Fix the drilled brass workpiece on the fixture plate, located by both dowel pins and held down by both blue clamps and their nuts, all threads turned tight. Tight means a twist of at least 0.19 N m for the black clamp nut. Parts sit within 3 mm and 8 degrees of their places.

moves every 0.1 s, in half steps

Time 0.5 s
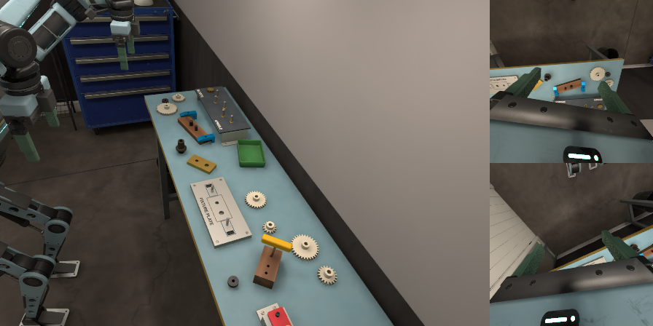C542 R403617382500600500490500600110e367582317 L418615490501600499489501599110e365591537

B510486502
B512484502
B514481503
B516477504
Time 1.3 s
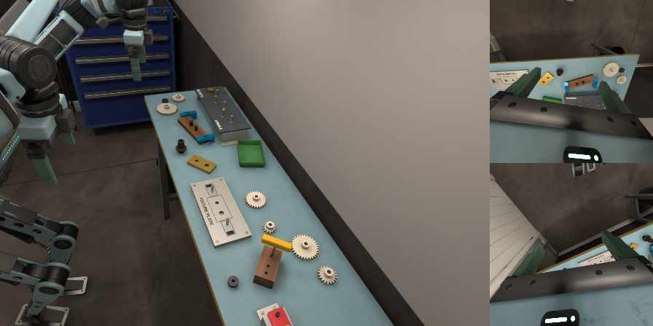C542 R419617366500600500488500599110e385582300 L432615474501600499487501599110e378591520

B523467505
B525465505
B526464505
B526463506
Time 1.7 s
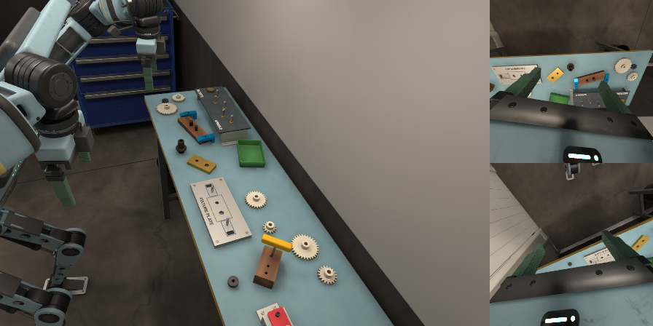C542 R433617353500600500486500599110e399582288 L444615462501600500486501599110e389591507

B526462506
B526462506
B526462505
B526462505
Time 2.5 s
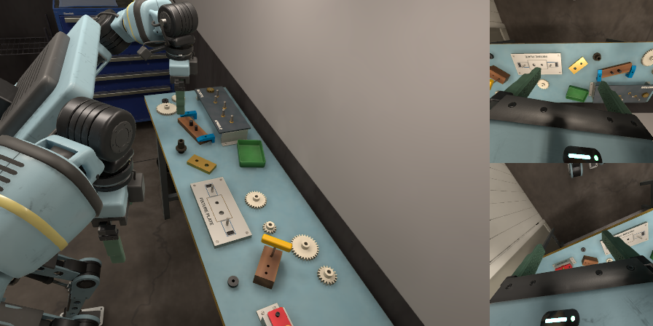C542 R462617328500600500483500599110e431582261 L469615437500600500482501598110e413591480

B522468505
B521470504
B520472504
B518474504
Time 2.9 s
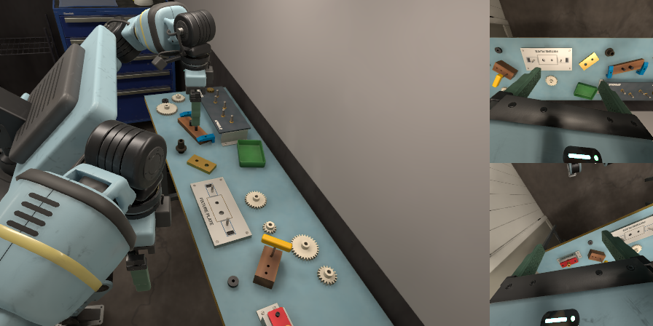C542 R474617317500600500482500598110e444582250 L480615426500600500481500598110e423591469

B516477503
B513480503
B511483503
B510486502
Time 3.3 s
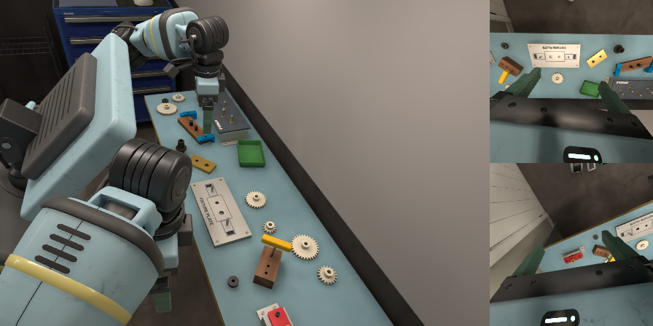C542 R482617310500600500481500598110e453582243 L487615420500600500480500598110e430591462

B508490501
B505493501
B503496501
hold
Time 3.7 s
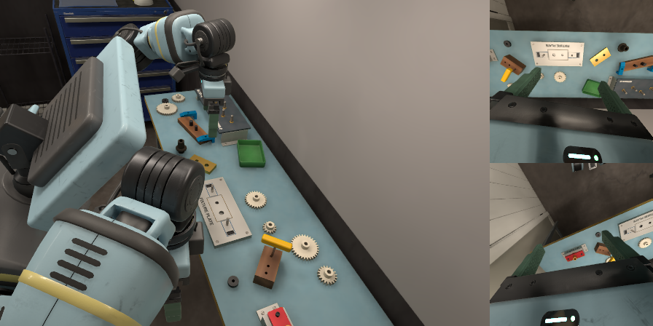C542 R485617308500600500480500598110e456582240 L490615417500600500480500598110e432591459

hold
hold
L498504507500498500460
L497510514500494500460
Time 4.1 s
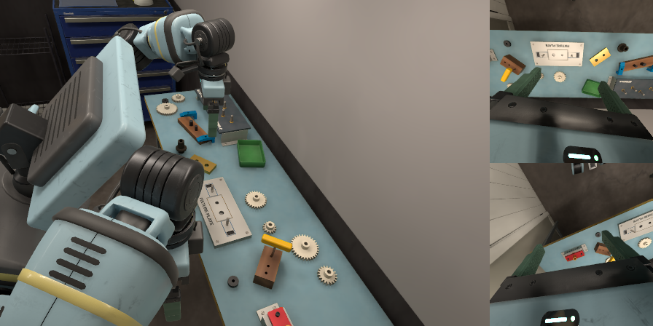C542 R485617308500600500480500598110e456582240 L490616418501600500479500598107e432591459

L495512518500492500460
L494514522500492500460
L489524543500486500460
L484538565500476500465
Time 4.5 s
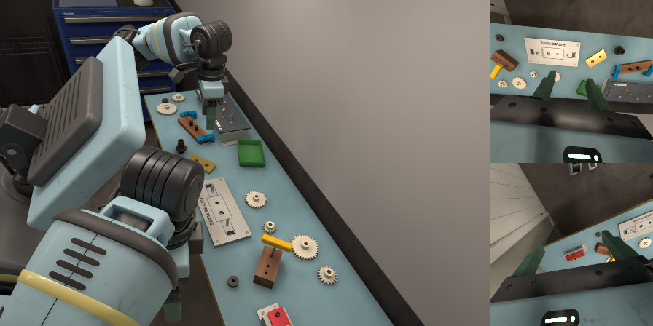C542 R485617308500600500480500598110e456582240 L488619424501600500471500596050e429594464

L480548579500470500500e456532550
L479552586500468500500
L477552587500468500500e460552551
L476552588500468500500
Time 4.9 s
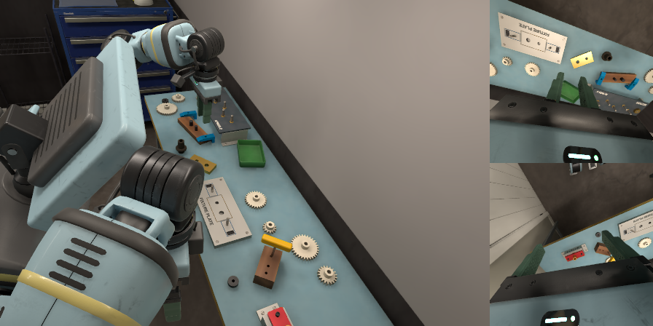C542 R485617308500600500480500598110e456582240 L484630442501600500450501586029e420604476

L476552588500468500500
L477552587501468501500
L477552587501468501500
L477552587500468500500
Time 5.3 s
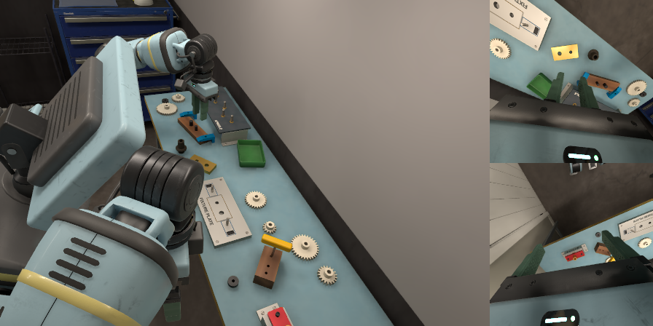C542 R485617308500600500480500598110e456582240 L478642462500600500430500571029e409614484

L479552588500468500500
L479552588500468500500
L479552588500468500500
L477552587500468500500
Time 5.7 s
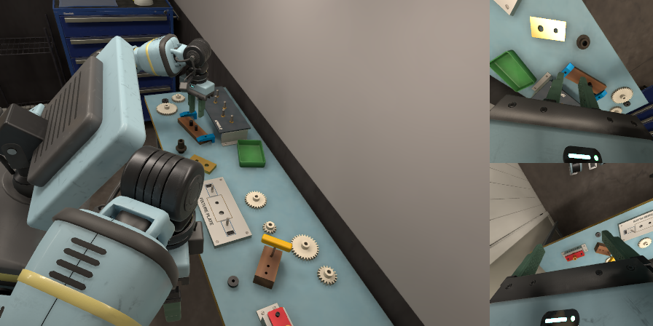C542 R485617308500600500480500598110e456582240 L473654482500600499414501552029e400623488

L477552587501466499500
L479552586503468500500
L480552579501472501500
L484552567500476500500
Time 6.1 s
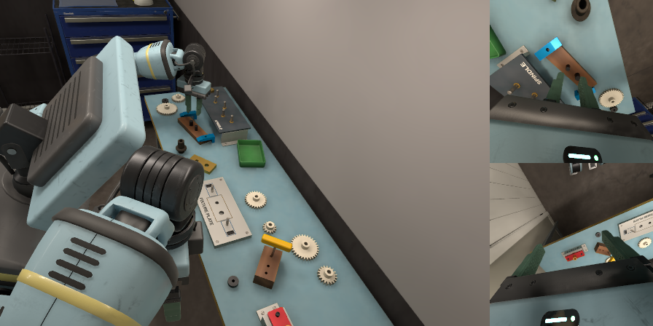C542 R485617308500600500480500598110e456582240 L468666500500600500404500530029e395629490

L489548546500482500500
L494540525
L498524507501498499500
L500508500
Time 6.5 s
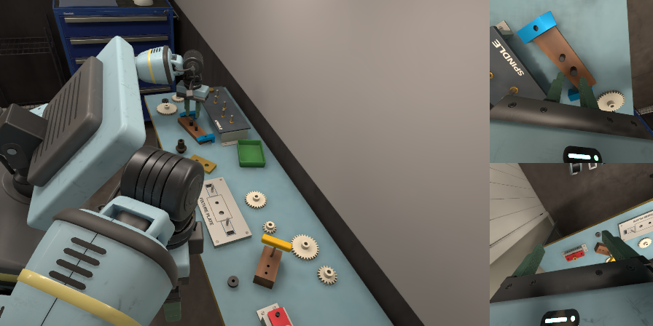C542 R485617308500600500480500598110e456582240 L467675507500600500402500521029e393632490

hold
hold
hold
L496512498
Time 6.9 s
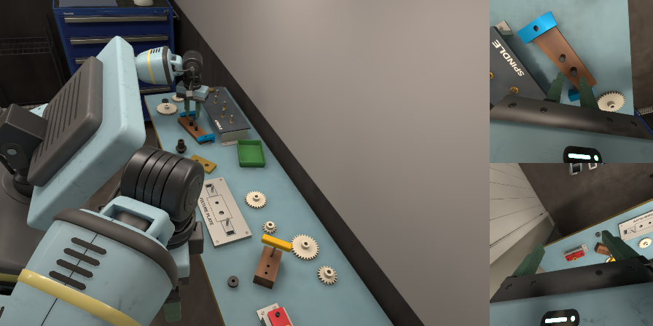C542 R485617308500600500480500598110e456582240 L467675507500600500402500522029e393632490

L493526498
L493532498
L496530498
L499526499
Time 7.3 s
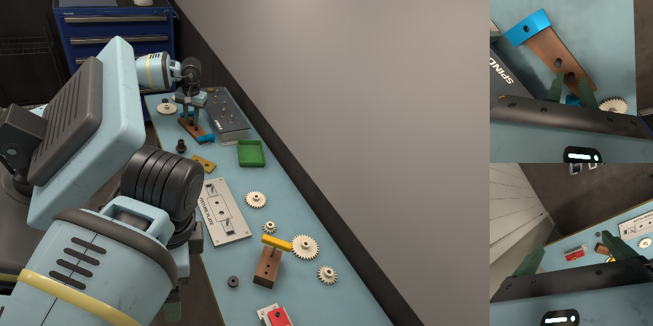C542 R485617308500600500480500598110e456582240 L465681507500600500402500522029e391634490

L500522500
hold
L500504500
hold
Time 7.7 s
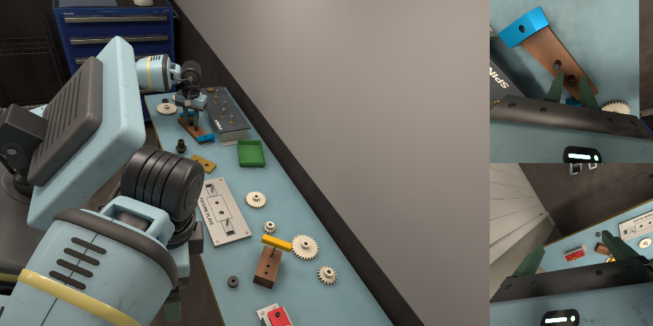C542 R485617308500600500480500598110e456582240 L465684507500600500402500522029e390635490

L500500500500498500471
hold
hold
hold
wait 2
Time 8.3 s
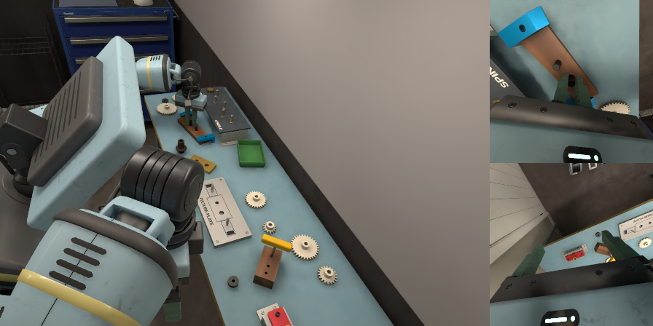C542 R485617308500600500480500598110e456582240 L465684507500600500402500521014e390635491

L501478501
L501452499
L503432492
L508426479e516474496
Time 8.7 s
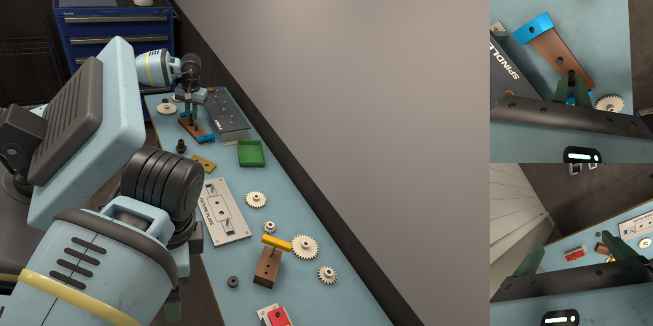C542 R485617308500600500480500598110e456582240 L466677507500600500402500521014e391633490

L519442452
L526466426
L533488409500498503500
L534498399
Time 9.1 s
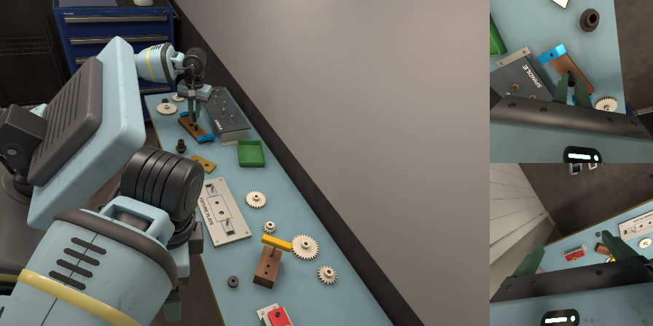C542 R485617308500600500480500598110e456582240 L471666491500600500402500520014e397629490

L536500398499498499500
L536500398499498499500e540476490
L536500395
L536500395500498500500
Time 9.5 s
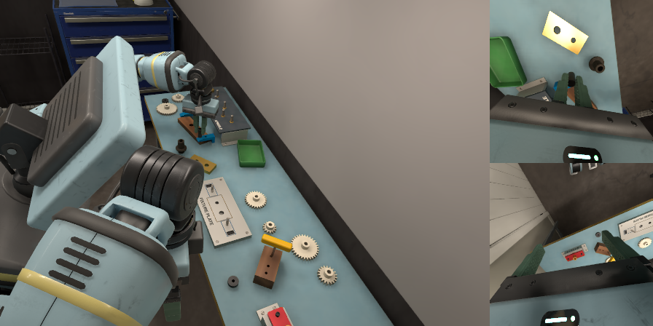C542 R485617308500600500480500598110e456582240 L479666468500600500402500519014e406624487

L536502398
L536500398497498500500
L536500398e565474470
L537500399500498500500e568474464
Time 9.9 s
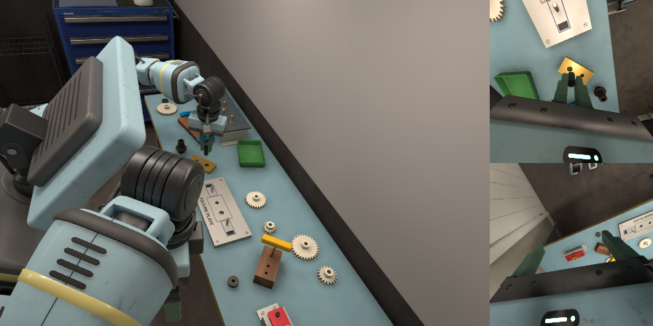C542 R485617308500600500480500598110e456582240 L487666446499600500402500517014e420619482

L537498397e568474458
L536500398499498499500e570476451
L536500398499498499500
L537500399500498500500
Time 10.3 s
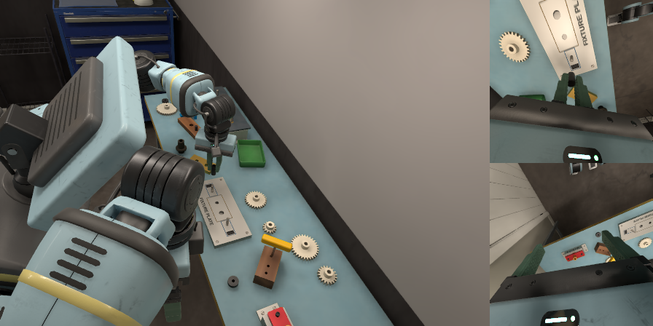C542 R485617308500600500480500598110e456582240 L496666423500600500401500516014e436614471

L536502401500498500500
L533508406
L526530426499498499500e547502451
L520550448
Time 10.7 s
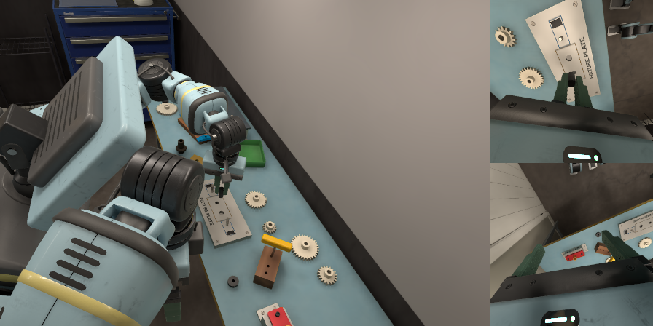C542 R485617308500600500480500598110e456582240 L503669403500600500401500514014e449613458

L509554475
L503546492
L500526500
hold
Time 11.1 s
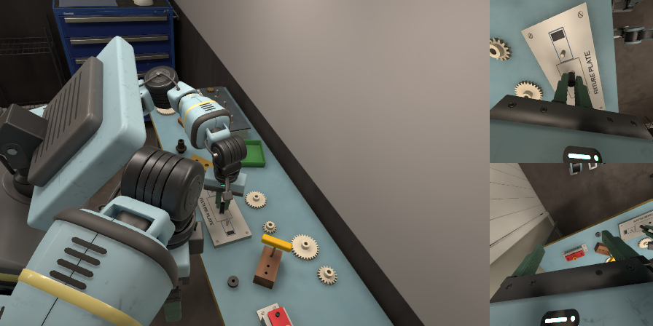C542 R485617308500600500480500598110e456582240 L504678399500600500401500514014e452617456

hold
L500500500
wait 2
L499506501
L499514501
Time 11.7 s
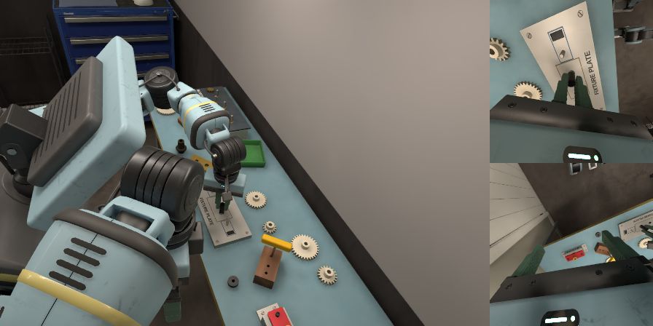C542 R485617308500600500480500598110e456582240 L504680399500600500401500514014e452618456

L499516501
L499512501
L500512500
L500516503
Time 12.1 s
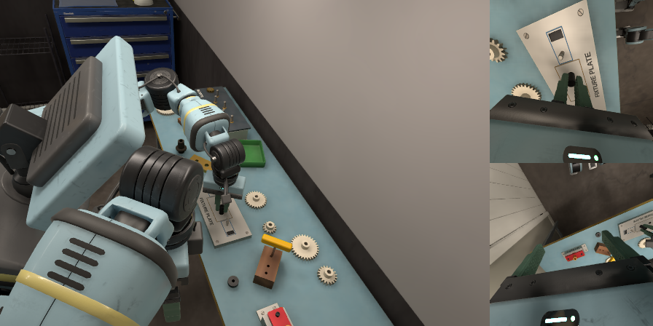C542 R485617308500600500480500598110e456582240 L504682399500600500401500514014e453619456

L500514503
hold
hold
L500512503
L500518503
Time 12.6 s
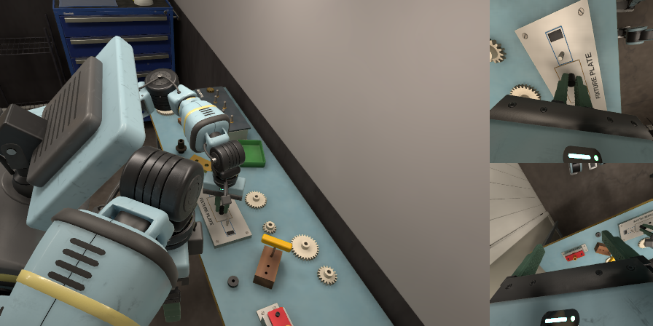C542 R485617308500600500480500598110e456582240 L504683399501600500401501514014e453619457

L500522503
L500522503
L500524503
L500528503
L500528503500500503500
L500526503
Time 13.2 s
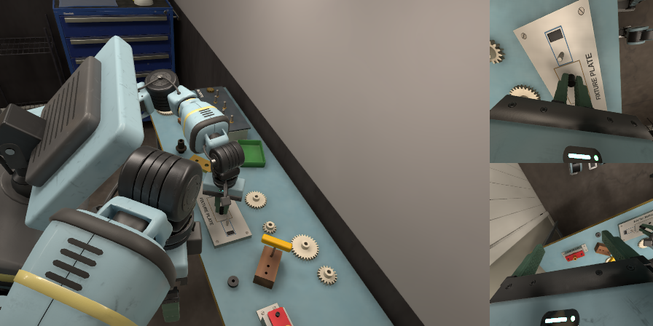C542 R485617308500600500480500598110e456582240 L504683399501600500401501514014e453620456

hold
L500524503
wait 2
L501502501
L501502501500500503514
hold
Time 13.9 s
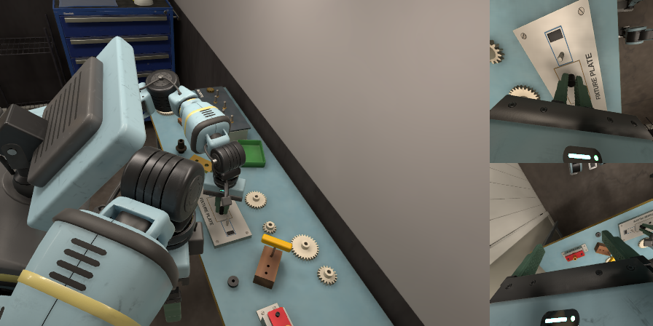C542 R485617308500600500480500598110e456582240 L504683399500600500401500514016e453620456

hold
hold
hold
hold
L500476503
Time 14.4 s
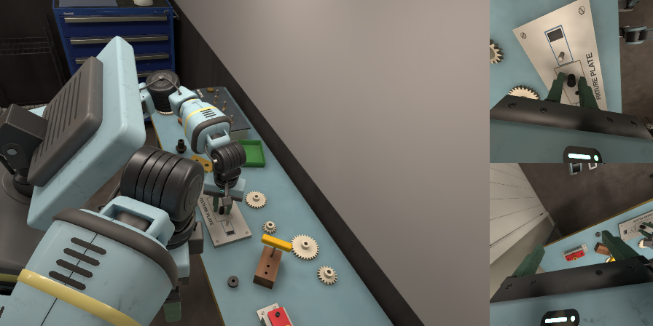C542 R485617308500600500480500598110e456582240 L504684400499600500401499514028e453620456

L497452508500500500497
L489444529
L483450555
L476470577500498500500
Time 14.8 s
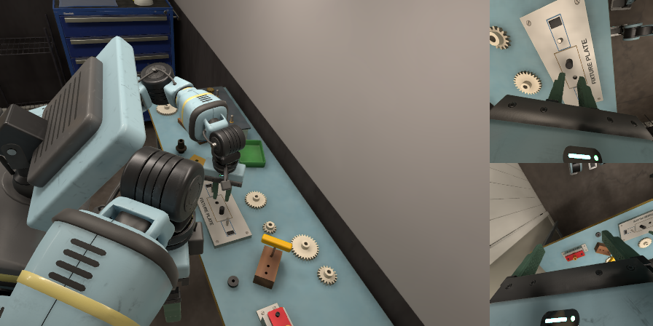C542 R485617308500600500480500598110e456582240 L502673406500600500401500514025e448616461

L472488592e442502558
L468498601e433506560
L467500602e432512556
L467498602e430516551
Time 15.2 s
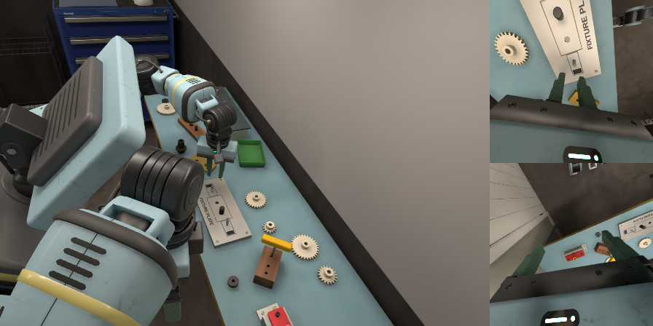C542 R485617308500600500480500598110e456582240 L495671428500600500401500513025e434618474

L468498604e432516544
L470498602500498500500e432516539
L470500602e434520535
L468498604e437520529
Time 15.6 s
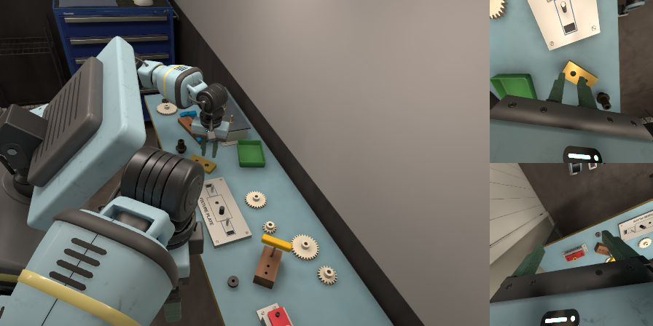C542 R485617308500600500480500598110e456582240 L488671451500600499401500512025e418622483

L468500604e438520525
L467500602503498500500e444518519
L470498602e449514515
L470498602
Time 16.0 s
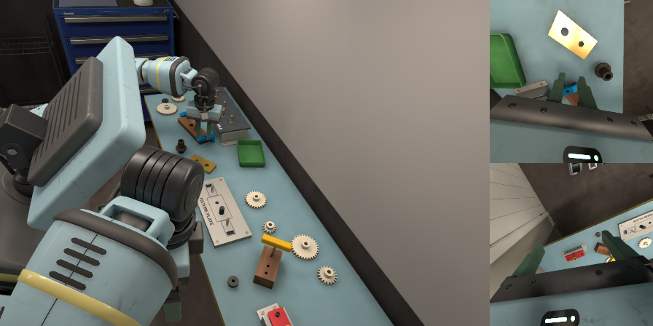C542 R485617308500600500480500598110e456582240 L481671473500600500401500512025e406626488

L470498602
L470502597
L475508587500498500500
L482520560
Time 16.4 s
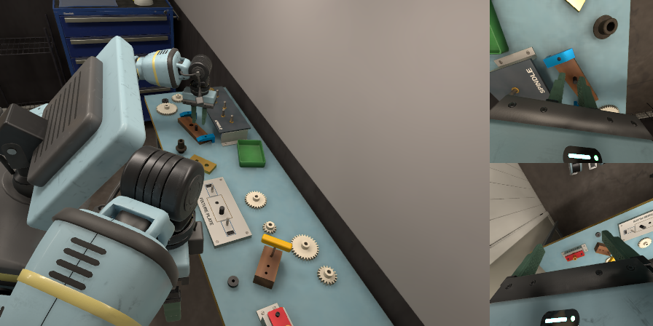C542 R485617308500600500480500598110e456582240 L474671495500600499401500511025e399629489

L489528535
L495520515
hold
hold
hold
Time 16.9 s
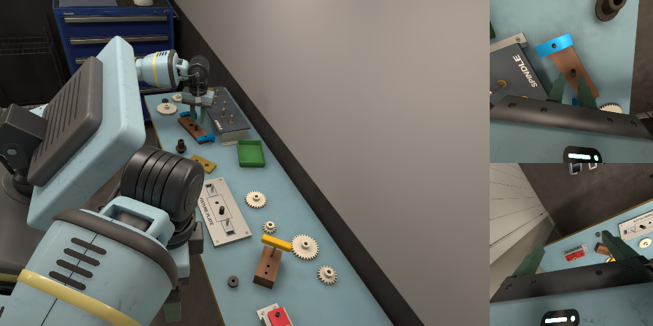C542 R485617308500600500480500598110e456582240 L473675500500600500401500511025e397631490

hold
L497514500
L493526501
L493532501
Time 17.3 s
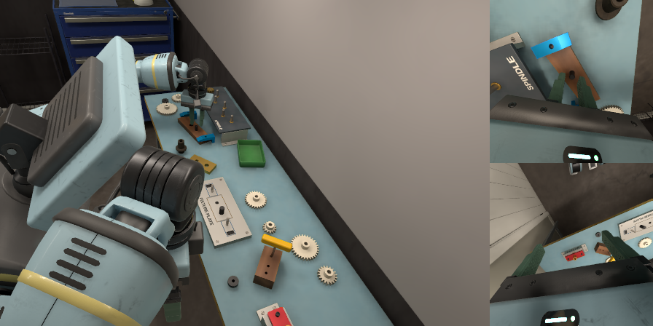C542 R485617308500600500480500598110e456582240 L472679500500600500401500511025e396632490

L497530500
L500526500
L500522500
L500514500
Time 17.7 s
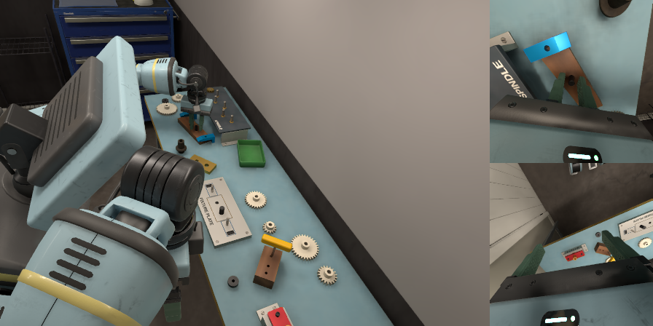C542 R485617308500600500480500598110e456582240 L472684500500600500401500511025e396633490

hold
hold
L500500500500500500475
hold
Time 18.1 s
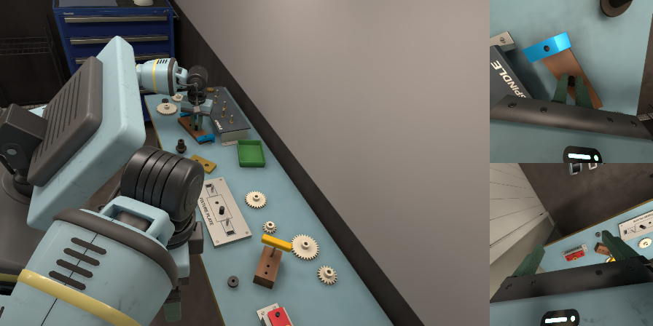C542 R485617308500600500480500598110e456582240 L472685500500600500401500511011e396634490

hold
hold
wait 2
L500478500
L501456499
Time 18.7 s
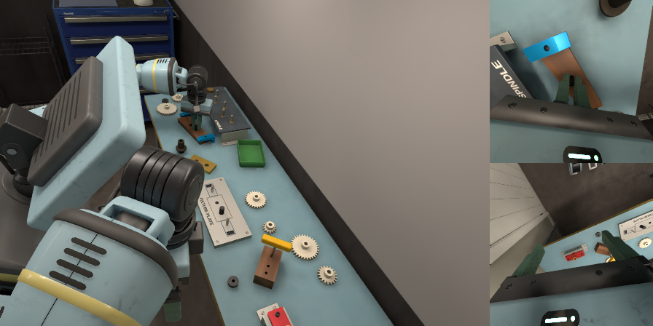C542 R485617308500600500480500598110e456582240 L472683500500600500401500511010e396633490

L502436493e504476496
L505428482e510472496
L513440461
L520464437
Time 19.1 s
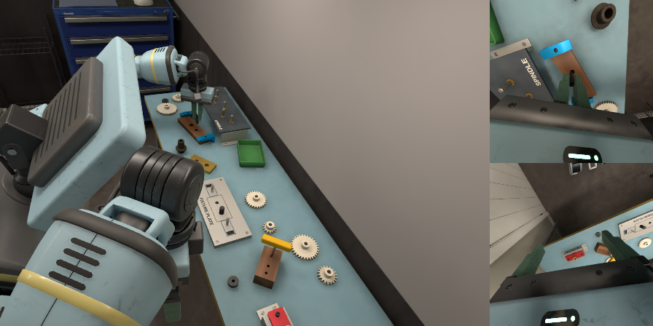C542 R485617308500600500480500598110e456583240 L473669495500600500401500511010e398629489

L527484417500498500500
L529496405
L530500401500498500500
L530500401
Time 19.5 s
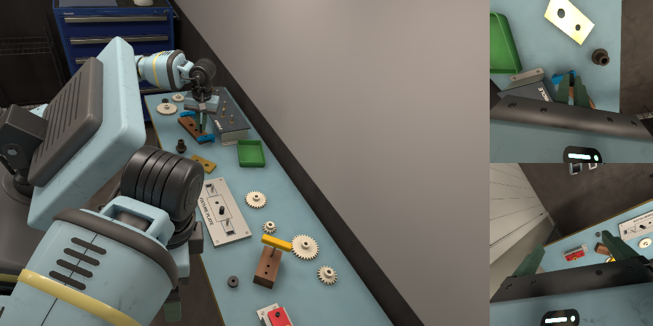C542 R485617308500600500480500598110e456583240 L479667475500600500400500509010e405626488

L530500401500498500500e544480486
L529502402e553476481
L529500402497498500500e553476478
L529500402497498500500
